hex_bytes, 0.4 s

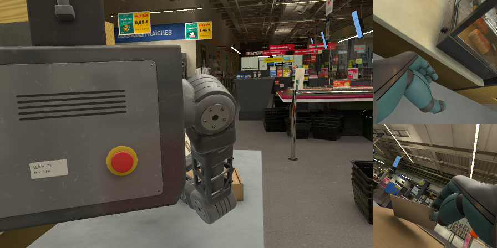R 86 386 1225, 75 53 38, 48 -85 24, 0, tips 15 41 124, 20 53 125, 4 51 125, -12 47 122. L -378 357 1098, 17 38 91, 88 -47 3, 52, tips 15 -13 125, 21 -80 126, 3 -81 125, -13 -81 121. Base. Camera 1344, -1 17 99, 100 4 0

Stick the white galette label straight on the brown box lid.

8276AB811800800800FFF800800800800800800800800800800800800800800800800800800759800800800800800800800800800800800800800800800
